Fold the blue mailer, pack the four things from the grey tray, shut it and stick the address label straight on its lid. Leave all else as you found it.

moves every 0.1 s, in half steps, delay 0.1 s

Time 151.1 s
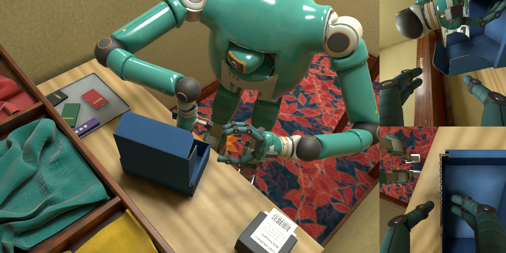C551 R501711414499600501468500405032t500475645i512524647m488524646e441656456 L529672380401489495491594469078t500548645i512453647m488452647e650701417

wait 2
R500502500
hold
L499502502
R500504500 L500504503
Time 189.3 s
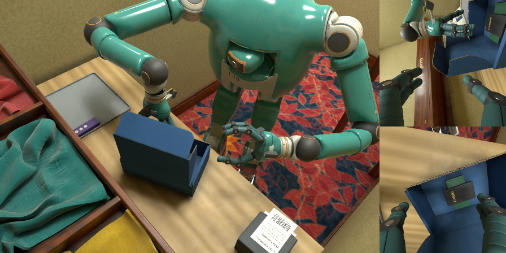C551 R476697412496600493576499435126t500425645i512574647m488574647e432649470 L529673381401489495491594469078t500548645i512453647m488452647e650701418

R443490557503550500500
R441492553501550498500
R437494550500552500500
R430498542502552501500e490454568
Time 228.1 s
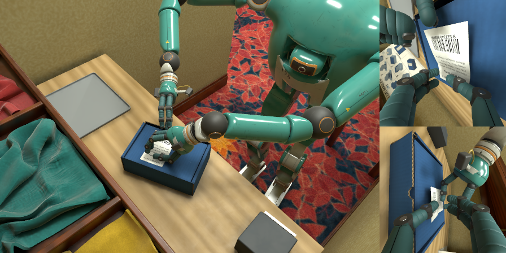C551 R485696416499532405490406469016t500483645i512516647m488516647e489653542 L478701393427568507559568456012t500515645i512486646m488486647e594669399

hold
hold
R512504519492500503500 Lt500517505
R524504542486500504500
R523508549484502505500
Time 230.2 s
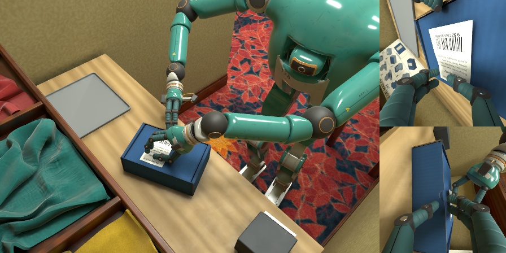C551 R489708422498521402494402479015t500484645i512516647m488516647e501676550 L477700393427568507559568456015t500517646i512486646m488486647e594668398

R499500498t500497501 L501492490
L502504492t500506501
L501514494t500502501
L501518497t500500501
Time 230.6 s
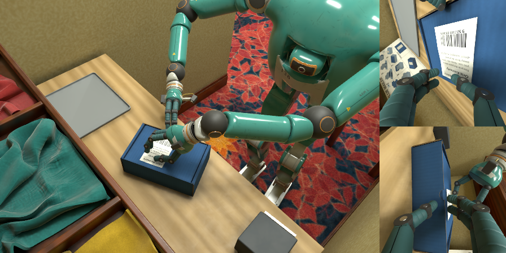C551 R489708422498521402494402479018t500481647i512516647m488516647e501676550 L478698391427568507559567456021t500524647i512486646m488486647e593667398

Rt500501499 L500518500t500500501
Rt500502499 L498516501t500501500
L498514501502502499500t500502500
Lt500503501
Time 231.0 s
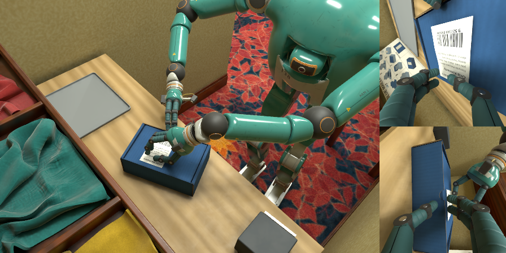C551 R489708422498521402494402479017t500482646i512516647m488516647e501676550 L478700391428569507559567456014t500517646i512486646m488486647e594668398

L499508503t500503501
hold
hold
hold
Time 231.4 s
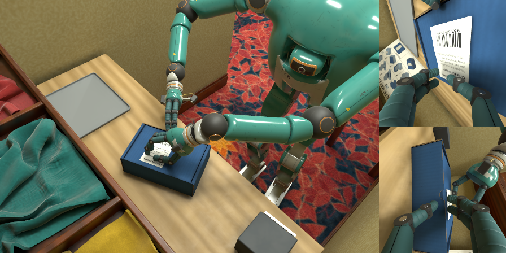C551 R489708422498521402494402479017t500482646i512516647m488516647e501676550 L478700391428569508559567456013t500516645i512486646m488486647e593668398

R501502502
R501500502
hold
hold
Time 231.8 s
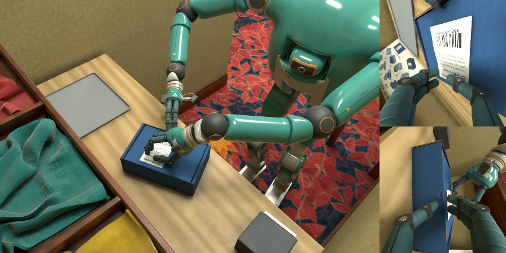C551 R490708422498521402494402479017t500482646i512516647m488516647e501676551 L478700391428569508559567456013t500516645i512486646m488486647e593668398

R500502500 Lt500503502
hold
L501506509
L504508518
L509508525t500504501
L511508526
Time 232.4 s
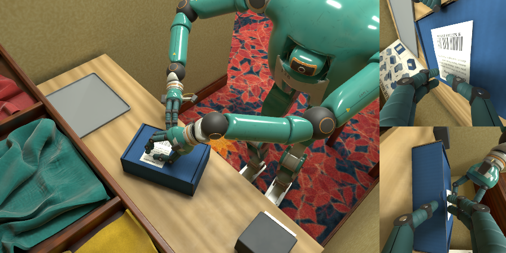C551 R490708422498521402494402479017t500482646i512516647m488516647e501676551 L478700393428568508559568456012t500515646i512486646m488486647e594669398

L511508526
L511508526
L511508526t500506501
L511508526t500506502
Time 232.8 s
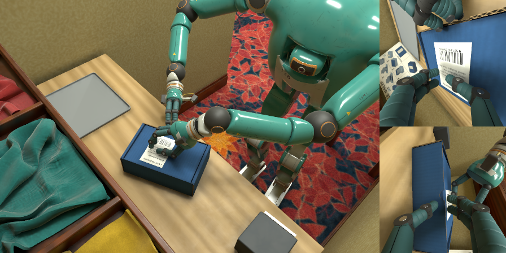C551 R490708422498521402494402479017t500482646i512516647m488516647e501676551 L480701398427568508559568456011t500514645i512486646m488486647e596673398

L511508526
L510508527t500506502
L511508529
L512508528
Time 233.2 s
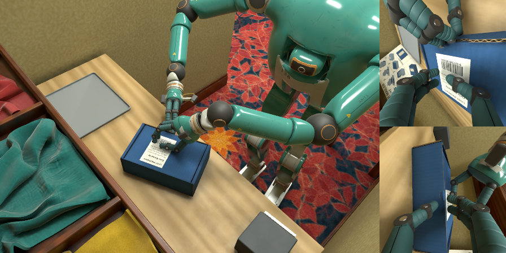C551 R490708422498521402494402479017t500482646i512516647m488516647e501676551 L482701404427568508559568456012t500515645i512486646m488486647e598676398

L511508526
L511508526
L510508527
L510508527t500507502
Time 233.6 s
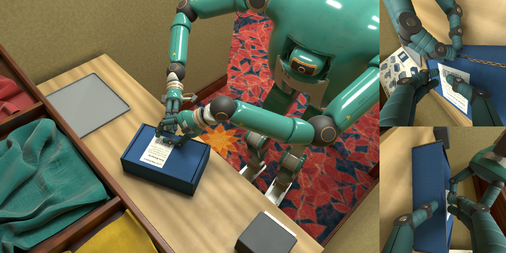C551 R490708422498521402494402479017t500482646i512516647m488516647e501676551 L485701409427568508559568456012t500515645i512486646m488486647e599679399

L508508521
L505508511
hold
hold
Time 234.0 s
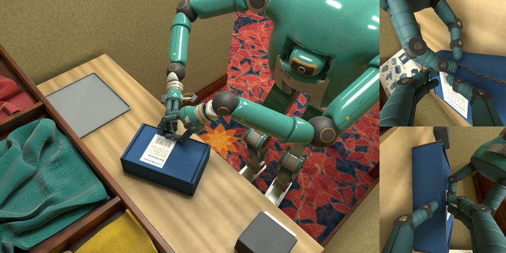C551 R490708422498521402494402479017t500482646i512516647m488516647e501676551 L486701413427568508559568456012t500515645i512486646m488486647e600680400

R504500514t500492500i500508500m500508500 L502482503t500516502i500491500m500491500
R508498528t500489500i500512500m500512500 L507456500t500523501i500487500m500486500
R508484540 L529428489t500517500i500488500
R503468547 L551414480t500503499
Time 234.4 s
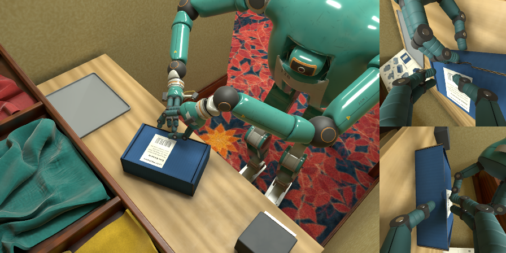C551 R491707426498521402494402479032t500475646i512524647m488524647e502676554 L487695413428569508559567456037t500532647i512477647m488477647e600679399

R498456553 L562410475t500495499m500497500
R496454554 L559416478
R498470534 L537448487
hold
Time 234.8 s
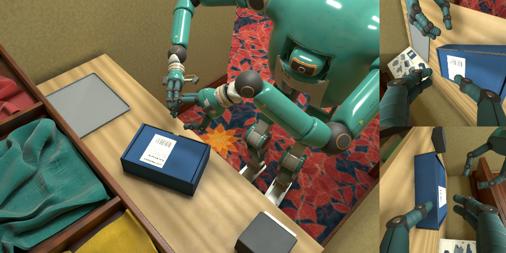C551 R491698438498521402494402479039t500472646i512528647m488528647e504667564 L500677408427568508559568456041t500530646i512472647m488472647e605675390

Lt500499500
hold
hold
hold
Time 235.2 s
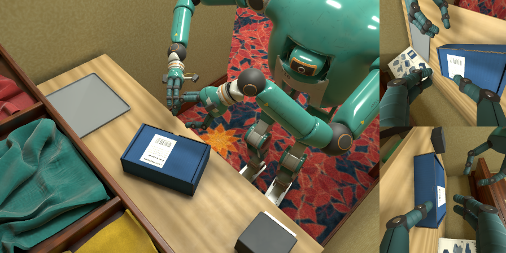C551 R491698438498521402494402479039t500472646i512528647m488528647e505666566 L500676408428569508559567456040t500529646i512472647m488472647e605674389

hold
hold
hold
hold
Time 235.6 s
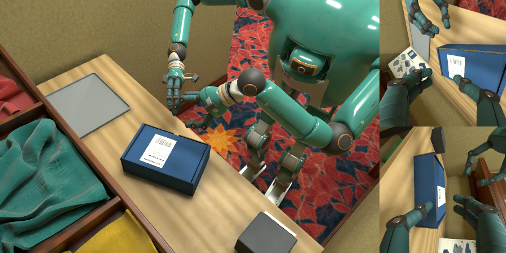C551 R491698438498521402494402479039t500472646i512528647m488528647e505666566 L500676408428569508559567456039t500529646i512472647m488472647e605674389

hold
hold
hold
hold
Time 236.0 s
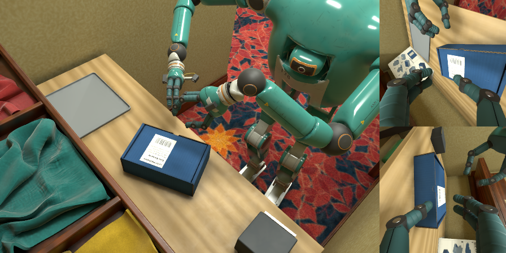C551 R491698438498521402494402479039t500472646i512528647m488528647e505666566 L500676408428569508559567456039t500529646i512472647m488472647e605674389

done
